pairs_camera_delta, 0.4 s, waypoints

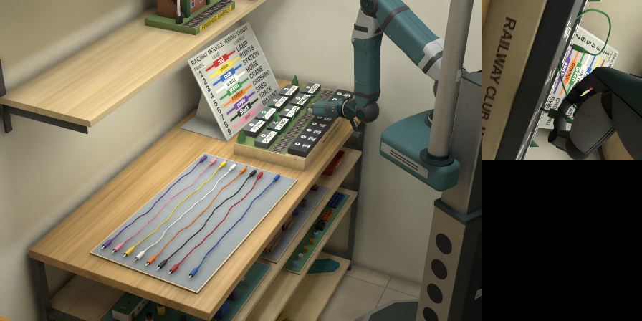R 266 -177 2572, -8 -15 99, -100 -5 -8, 1, tips 17 35 106, 19 56 108, 7 45 64. Base. Camera 2102, 0 -85 -52

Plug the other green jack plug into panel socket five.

position x=+0 y=-4 z=-2 rotation rx=-0.1 ry=+0.2 rz=+0.0 grip=-1 thumb thumb_x=+2 thumb_y=+7 thumb_z=-3 index index_x=+1 index_y=-6 index_z=-4 middle middle_x=+0 middle_y=+0 middle_z=-1 | base forward=+0 left=+0 turn_left=+0.0
